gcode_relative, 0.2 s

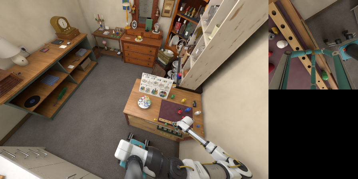R 414 -360 824, 0 0 -100, -57 82 0, 9, tips 0 -12 197, 9 5 197, -9 6 197. Base. Camera 44 15 1971, 51 21 -84, 37 -93 -1

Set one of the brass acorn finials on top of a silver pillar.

G91 G1 X6.0 Y23.3 Z21.2 A0.0 B0.0 C0.0 S0.0
M100 (thumb) 0.0 0.9 -0.1
